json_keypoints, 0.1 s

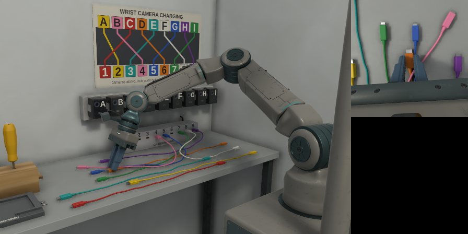R 560 336 21, 1 41 -91, 100 0 1, 15. Camera -347 766 401, 78 -59 -21, -60 -80 2
{"arm": {"points": [559.8, 287.0, 129.9, 543.1, 336.3, 20.4, 577.8, 336.4, 20.7]}}

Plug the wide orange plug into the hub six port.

{"arm": {"points": [555.1, 301.8, 141.8, 548.4, 351.6, 32.3, 568.4, 350.5, 32.5]}}
